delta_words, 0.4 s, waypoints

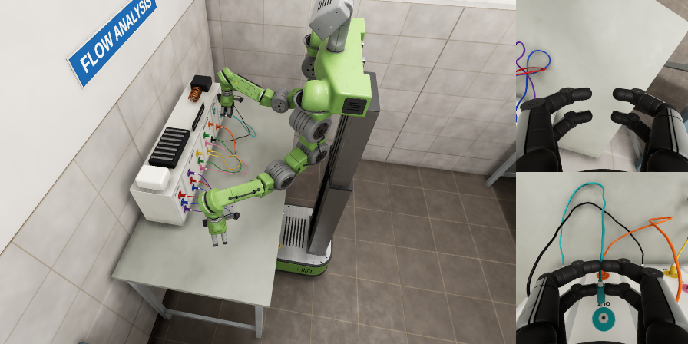R -171 1114 1323, -5 100 1, -17 0 -99, 0, tips 18 -7 131, 18 5 131, -18 9 130, -18 -13 129. L -154 1091 551, 0 100 1, 23 1 -97, 26, tips 18 21 131, 18 -21 130, -18 -21 131, -18 21 131. Base. Camera 1284, 0 78 63, 100 0 0

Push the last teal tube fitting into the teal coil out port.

R left 6 up 2 near 1 tipright 1t500527473i500462456m500464463r500537465 L right 1 close 1t500500500i500500500m500500500r500500500 B500500500
